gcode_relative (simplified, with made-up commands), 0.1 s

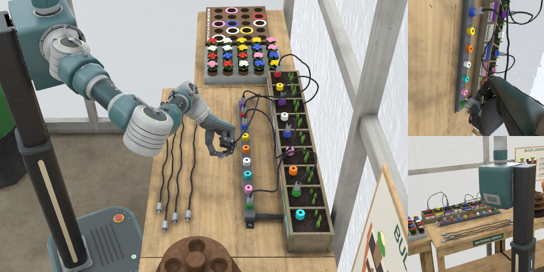R 416 -382 135, -15 -73 -66, 96 5 -27, 3, tips 18 34 106, 18 58 108, 6 45 63, -10 44 55, -22 42 50. Base. Camera -40 -1353 1192, 28 69 -67, 92 -40 -3

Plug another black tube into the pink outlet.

G91 G1 X1.9 Y-11.9 Z-5.1 A-1.8 B-0.7 C-0.4 S0.0
M100 (thumb) 0.0 1.0 -0.5
M100 (index) -0.2 -1.6 -0.5
